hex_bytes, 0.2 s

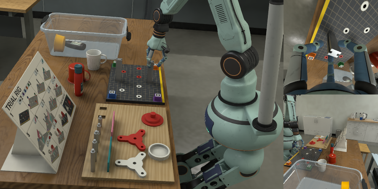R 115 739 1517, -9 100 0, -100 -9 0, 45, tips 0 -30 146, 26 15 146, -27 15 146. Base. Camera 862, 4 52 85, 100 -8 0

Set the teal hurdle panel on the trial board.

8008047DA800800800AE2800800800800800800800800800800800800
